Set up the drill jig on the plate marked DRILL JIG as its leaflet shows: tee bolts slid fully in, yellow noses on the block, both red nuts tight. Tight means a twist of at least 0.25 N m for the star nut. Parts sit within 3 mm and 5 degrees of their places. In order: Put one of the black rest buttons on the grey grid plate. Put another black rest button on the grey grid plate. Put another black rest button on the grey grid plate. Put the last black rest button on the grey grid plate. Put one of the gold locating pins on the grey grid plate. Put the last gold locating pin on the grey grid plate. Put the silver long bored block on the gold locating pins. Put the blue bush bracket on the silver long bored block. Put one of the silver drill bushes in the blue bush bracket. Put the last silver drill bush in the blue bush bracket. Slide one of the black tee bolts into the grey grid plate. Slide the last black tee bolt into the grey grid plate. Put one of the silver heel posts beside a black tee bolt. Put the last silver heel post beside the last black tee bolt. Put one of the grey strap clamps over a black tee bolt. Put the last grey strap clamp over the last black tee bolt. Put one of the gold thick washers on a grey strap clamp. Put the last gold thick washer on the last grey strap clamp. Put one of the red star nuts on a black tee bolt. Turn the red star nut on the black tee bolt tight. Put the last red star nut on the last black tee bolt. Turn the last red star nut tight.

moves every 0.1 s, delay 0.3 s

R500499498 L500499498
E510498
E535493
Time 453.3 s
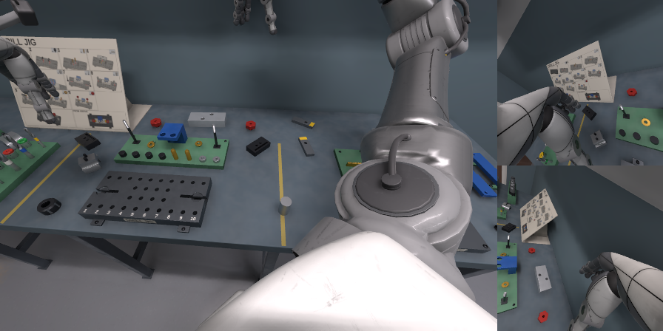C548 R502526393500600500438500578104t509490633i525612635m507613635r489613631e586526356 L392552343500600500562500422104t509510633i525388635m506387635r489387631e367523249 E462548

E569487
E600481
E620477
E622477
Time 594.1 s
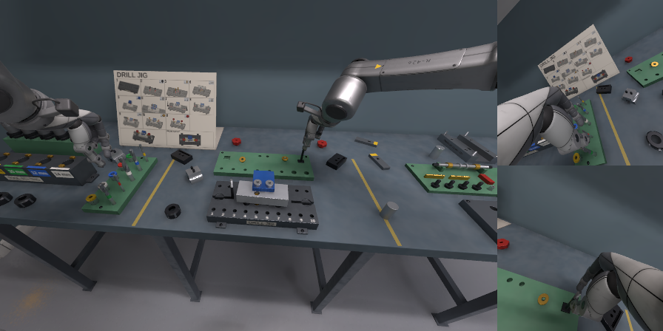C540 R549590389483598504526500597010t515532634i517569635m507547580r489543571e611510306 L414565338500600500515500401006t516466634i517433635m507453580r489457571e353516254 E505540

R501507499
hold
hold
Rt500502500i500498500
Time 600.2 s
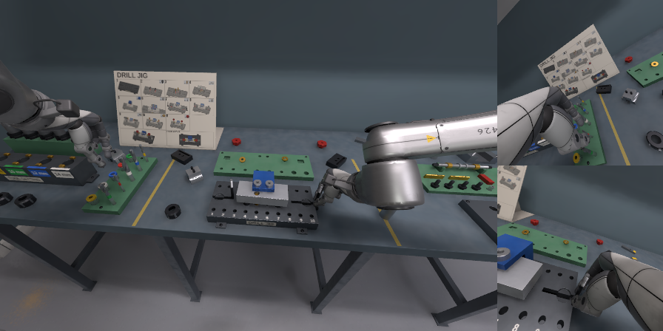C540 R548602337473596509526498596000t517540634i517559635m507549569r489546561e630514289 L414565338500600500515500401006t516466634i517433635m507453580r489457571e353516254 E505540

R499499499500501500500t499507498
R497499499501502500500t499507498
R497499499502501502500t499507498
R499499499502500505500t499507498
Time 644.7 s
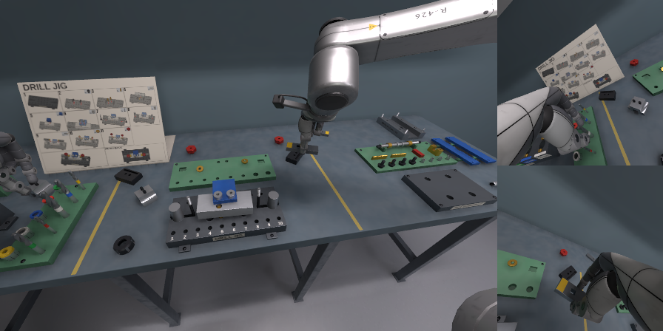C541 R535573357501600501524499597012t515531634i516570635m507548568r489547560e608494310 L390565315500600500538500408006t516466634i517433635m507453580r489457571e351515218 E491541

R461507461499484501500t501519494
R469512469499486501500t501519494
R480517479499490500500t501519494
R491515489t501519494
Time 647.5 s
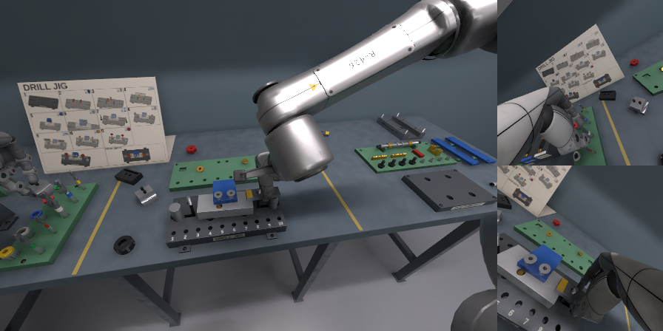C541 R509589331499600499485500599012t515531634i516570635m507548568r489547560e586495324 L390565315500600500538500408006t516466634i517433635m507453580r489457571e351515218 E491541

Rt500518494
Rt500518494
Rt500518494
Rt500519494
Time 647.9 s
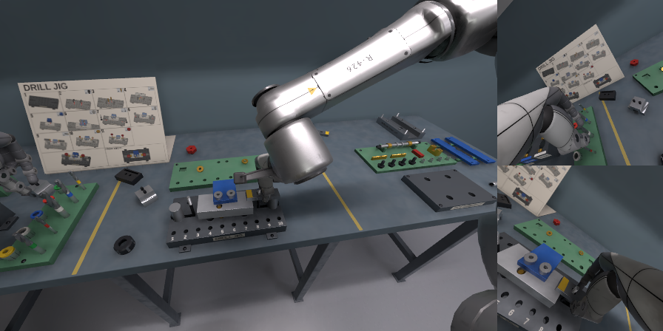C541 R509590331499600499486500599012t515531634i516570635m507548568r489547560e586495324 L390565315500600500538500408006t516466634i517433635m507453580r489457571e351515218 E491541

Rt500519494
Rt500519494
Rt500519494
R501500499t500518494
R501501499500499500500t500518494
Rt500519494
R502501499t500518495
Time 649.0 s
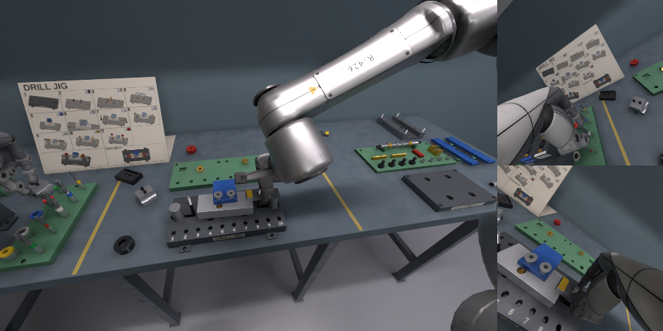C541 R509590331499600500485500599012t515531634i516570635m507548568r489547560e586495324 L390565315500600500538500408006t516466634i517433635m507453580r489457571e351515218 E491541

Rt500519494
Rt500519494
Rt500519494
R501499499t500518494
Rt500518494
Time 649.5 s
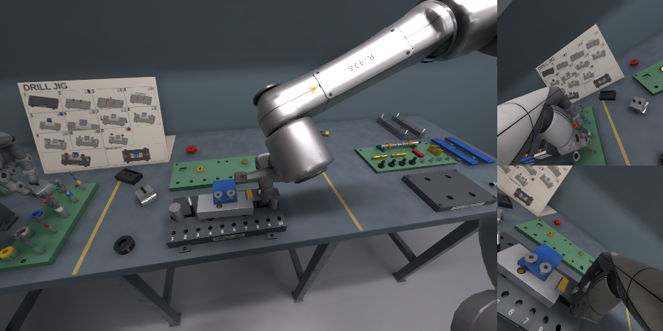C541 R509590331499600499485500599012t515531634i516570635m507548568r489547560e586495324 L390565315500600500538500408006t516466634i517433635m507453580r489457571e351515218 E491541

Rt500518494
Rt500519494
Rt500519494
Rt500510497i502489497
Rt500501500i500499500
Rt500499500i500501500
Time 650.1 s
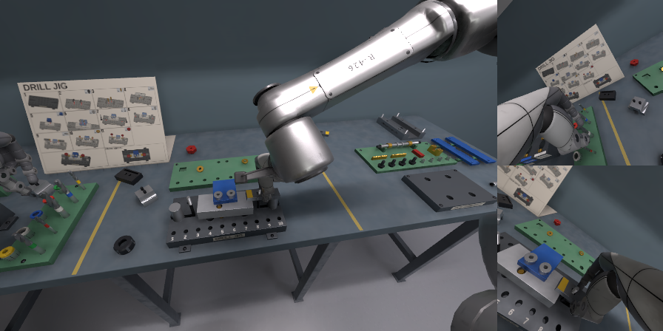C541 R509590331499600499485500599012t515531634i516570635m507548568r489547560e586495324 L390565315500600500538500408006t516466634i517433635m507453580r489457571e351515218 E491541

hold
Rt500499500i500501500
hold
Rt499496500i500504500
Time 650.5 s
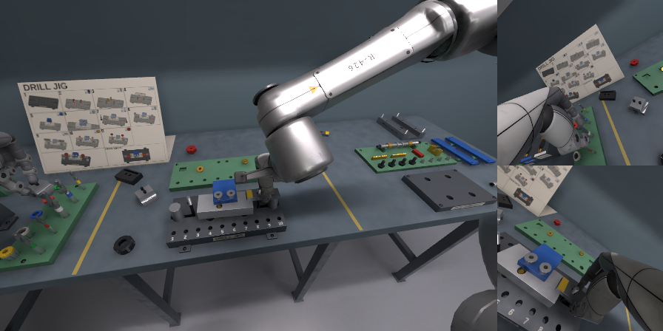C541 R509590331499600499485500599015t515529634i516572635m507548568r489547560e586495324 L390565315500600500538500408006t516466634i517433635m507453580r489457571e351515218 E491541

Ri500505500m500499505r500498505
Ri500504500m500499506r500497507
Rm500500506r500497507
Rm500500507r500499506
Rm500500503
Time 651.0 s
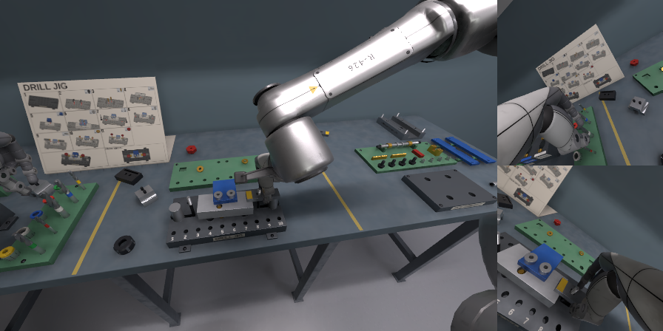C541 R509590331499600499485500599019t515526634i516575636m507548569r489546561e586495324 L390565315500600500538500408006t516466634i517433635m507453580r489457571e351515218 E491541

Rm500500502r500500503
Rm500500502
R501493499
R501479499
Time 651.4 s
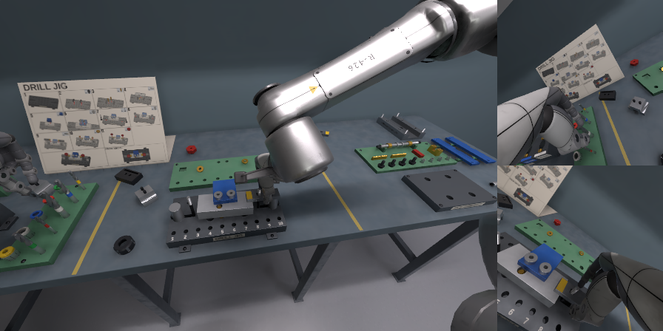C541 R509590331499600499485500599021t514525634i516577636m507547577r489544570e586495324 L390565315500600500538500408006t516466634i517433635m507453580r489457571e351515218 E491541

R506471505m500500502
R515472519500502500500
R524479533500504500500t500498500i500501500
R530488542500505500500
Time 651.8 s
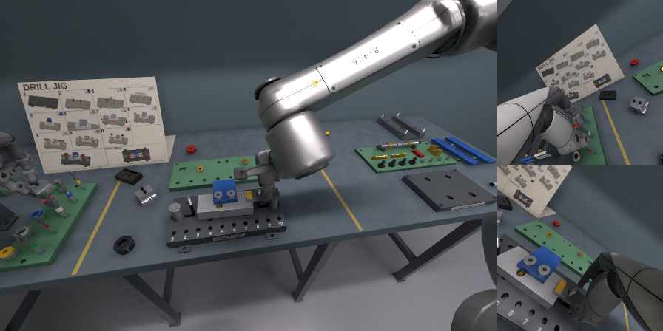C541 R509586331499600499485500599021t514525634i516577636m507547579r489544571e588493322 L390565315500600500538500408006t516466634i517433635m507453580r489457571e351515218 E491541

R532494546500506500500i500501500e528510488
R532497546500506500500
R531497545501506500500
R532497545501506500500
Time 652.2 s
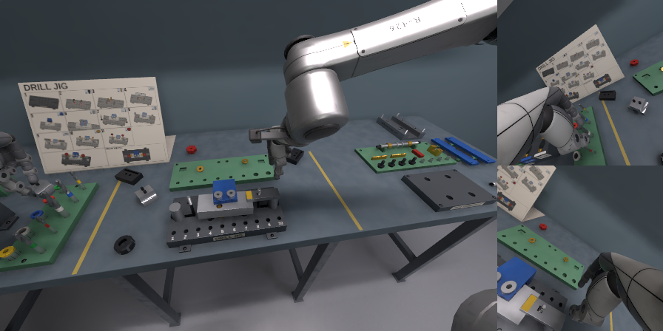C541 R517577343499600499489500599023t514524634i516578636m507547580r489544571e602494315 L390565315500600500538500408006t516466634i517433635m507453580r489457571e351515218 E491541

R532497546501506500500
R532498546501505500500
R532498546501505500500e504508501
R532497546501506500500
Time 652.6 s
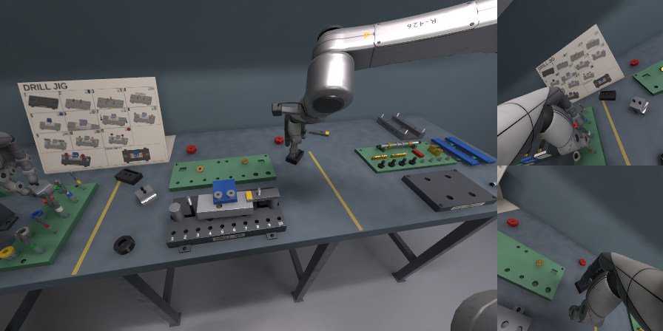C541 R532576366499600499499501600023t514523634i516578636m507547580r489544571e612500311 L390565315500600500538500408006t516466634i517433635m507453580r489457571e351515218 E491541

R531497546501506500500
R531498545501506500500
R531498545502506500500
R531497546502506499500
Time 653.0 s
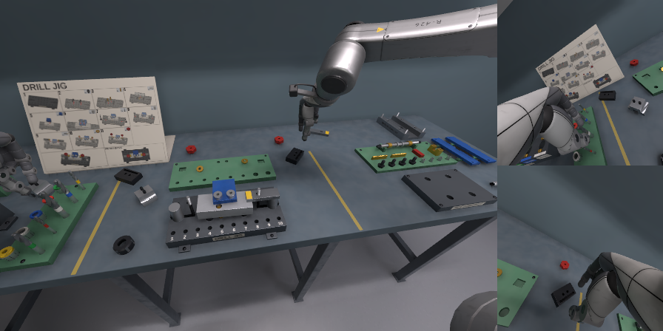C541 R545575386499600499507502600023t514523634i516578636m507547580r489544571e614503312 L390565314500600500538500408006t516466634i517433635m507453580r489457571e351515218 E491541

R530497546501505499500
R530497546501505500500
R530499546502506500500e484512519
R530502546502506500500
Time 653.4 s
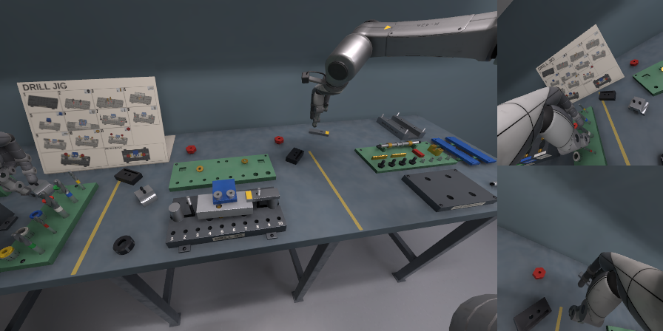C541 R557574403499600499514501599023t514523634i516578636m507547580r489544571e612507315 L390565314500600500538500408006t516466634i517433635m507453580r489457571e351515218 E491541

R528511543501506500500
R525524539501506499500
R519536531502505499500
R513546521502505499500
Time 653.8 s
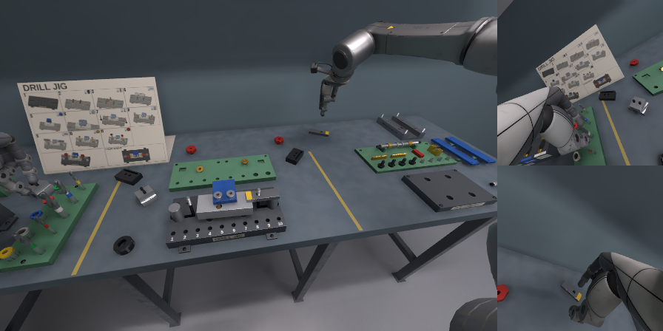C541 R572575426499600499523501597023t514523634i516578636m507547580r489544571e604515325 L390565314500600500538500408006t516466634i517433635m507453580r489457571e351515218 E491541

R507548512502505500500
R502541505502504500500
R499529501501503500500
R499513499
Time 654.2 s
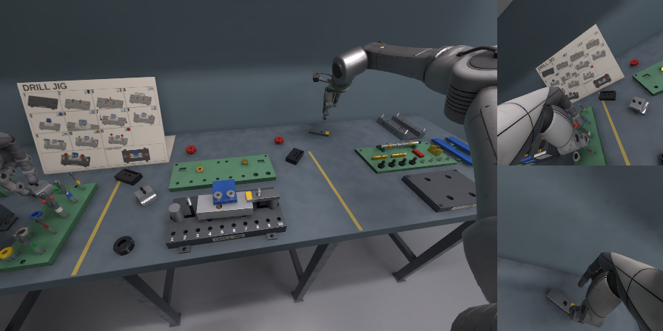C541 R579588437500600499530501595023t514523634i516578636m507547580r489544571e599525330 L390565314500600500538500408006t516466634i517433635m507453580r489457571e351515217 E491541

R499503499
hold
hold
hold
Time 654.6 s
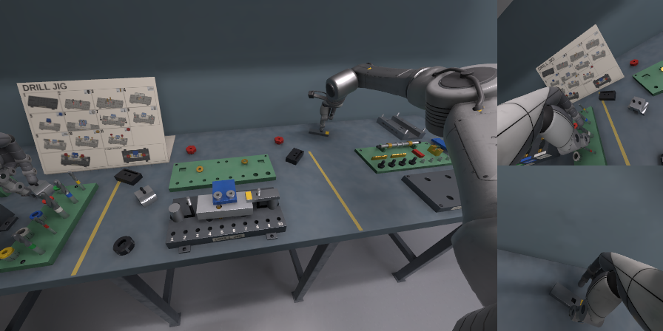C541 R580601438500600499534501594023t514523634i516578636m507547580r489544571e597532333 L390565314500600500538500408006t516466634i517433635m507453580r489457571e351515217 E491541

hold
R499499498
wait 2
R500499499
hold
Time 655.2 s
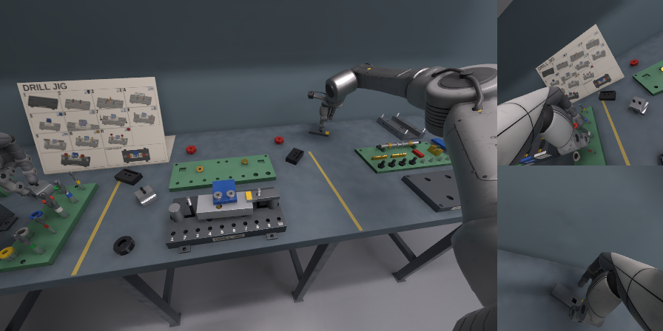C541 R580601438500600500534500594023t514523634i516578636m507547580r489544571e597531333 L390565314500600500538500408006t516466634i517433635m507453580r489457571e351515217 E491541

R500500499
R500508499
R501516500
R501519500
R501516500
R501509499
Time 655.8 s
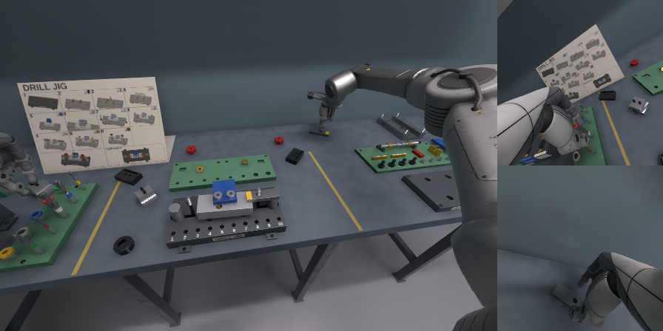C541 R580604439500600500534500594023t514523634i516578636m507547580r489544571e597534334 L390565314500600500538500408006t516466634i517433635m507453580r489457571e351515218 E491541

hold
hold
Rt500501500i500498500
Rt501505500i500494500
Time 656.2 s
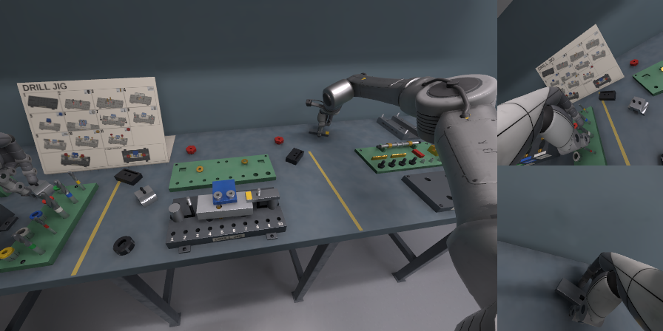C541 R580609439500600500534500594023t514523634i516578636m507547580r489544571e596536334 L390565314500600500538500408006t516466634i517433635m507453580r489457571e351515218 E491541

hold
Ri500494500
Rt500503500i500493499
Rt500503500i500493499
Rt501503500i501493499
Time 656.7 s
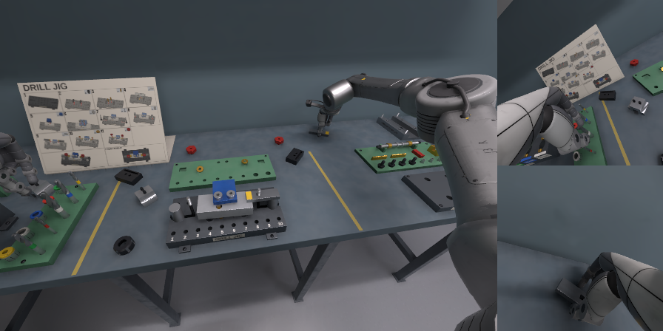C541 R580609439500600500534500594018t515528634i516576636m507547580r489544571e596536334 L390565314500600500538500408006t516466634i517433635m507453580r489457571e351515218 E491541

Rt500504500i500499500
Rt500505499i501494499m500500499
Rt501512496i502486496m500500497r500500497
Rt501518494i503479493m500500496
Rt501518495r500500497
Rt501518495m500500497r500500497
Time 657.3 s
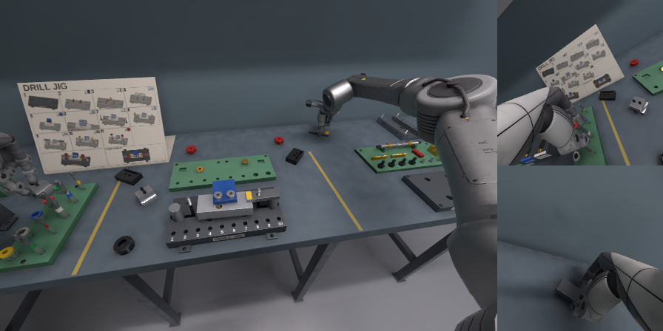C541 R580609439500600500534500594012t515531634i516571635m507547579r489544571e596536334 L390565314500600500538500408006t516466634i517433635m507453580r489457571e351515218 E491541

Rt501518495i503481494m500500497r500500497
Rt501518495m500500497r500500497
R500500498t501518495m500500497r500501497
R500496498t501518495m500500497r500501497
R500491498500499500500t501518495m500500497r500501497
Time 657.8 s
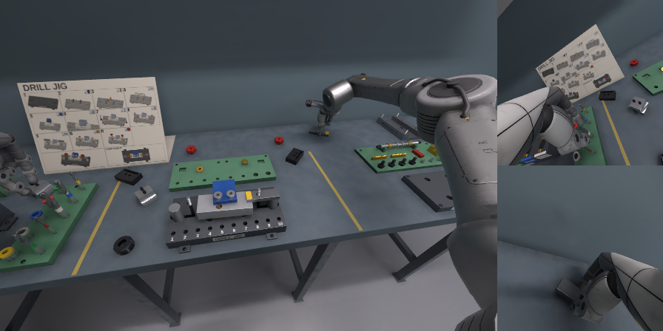C541 R580609439500600500534500594011t515531634i516570635m507547574r489544566e596536334 L390565314500600500538500408006t516466634i517433635m507453580r489457571e351515218 E491541

R500476498t501518494m500500497r500501497
R499461497500498500500t501519494m500500497
R496449495500497500500t501519494m500501498r500501499
R493445492500496500500t501518494r500501499
